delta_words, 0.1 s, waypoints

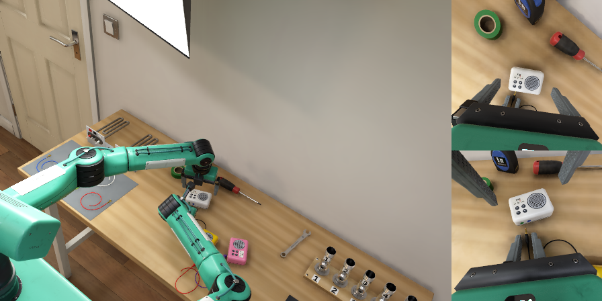R 3 1196 1007, 22 76 61, 94 0 -34, 22. L 46 1132 1068, 4 99 16, 98 0 -21, 110. Camera 1213, 8 66 75, 99 -13 0

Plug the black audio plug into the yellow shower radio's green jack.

R right 0 tipaway 0 L right 0 tipaway 0
